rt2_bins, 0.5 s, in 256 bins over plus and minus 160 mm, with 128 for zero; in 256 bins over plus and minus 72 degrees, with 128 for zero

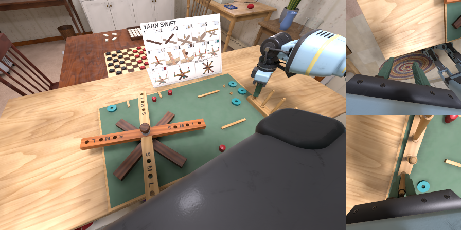R 400 -614 869, -13 -6 -99, -37 93 -1, 11. L 415 354 1065, 0 0 -100, -63 -77 0, 50. Base. Head -30 51. Camera 177 -38 1311, 54 -32 -78, -51 -86 0

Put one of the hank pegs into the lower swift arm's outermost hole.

0 138 149 161 128 128 134 255 128 128 128 128 128 128 138 128 128 128 128 128
